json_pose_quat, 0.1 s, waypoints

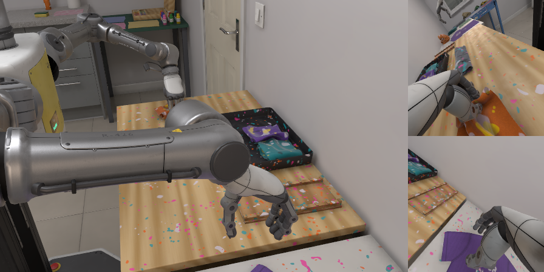R 514 -496 981, -8 1 -100, 100 0 -8, 59, tips 12 13 134, 25 88 135, 7 88 135, -11 89 131. L 478 337 819, -3 8 -100, -12 99 9, 2, tips 18 -44 132, 24 -61 134, 7 -64 135, -11 -60 132. Base. Camera 350 -932 1427, 17 85 -49, 98 -22 -4
{"right": {"position": [0.514, -0.496, 0.981], "rotation": [0.031, -0.705, -0.708, 0.027], "gripper": 0.059, "thumb": [0.012, 0.013, 0.134], "index": [0.025, 0.088, 0.135], "middle": [0.007, 0.088, 0.135], "ring": [-0.011, 0.089, 0.131]}, "left": {"position": [0.478, 0.337, 0.819], "rotation": [0.013, 0.063, -0.997, -0.042], "gripper": 0.002, "thumb": [0.018, -0.044, 0.132], "index": [0.024, -0.061, 0.134], "middle": [0.007, -0.064, 0.135], "ring": [-0.011, -0.060, 0.132]}, "base": [0.000, 0.000, 0.000]}

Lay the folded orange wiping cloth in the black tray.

{"right": {"position": [0.515, -0.496, 0.981], "thumb": [0.013, 0.013, 0.134], "middle": [0.006, 0.088, 0.135], "ring": [-0.011, 0.088, 0.131]}, "left": {"position": [0.478, 0.337, 0.818], "rotation": [0.010, 0.063, -0.997, -0.039], "gripper": 0.000, "thumb": [0.017, -0.047, 0.131], "index": [0.024, -0.057, 0.133], "middle": [0.007, -0.062, 0.134], "ring": [-0.011, -0.059, 0.132]}, "base": [0.000, -0.001, 0.000]}
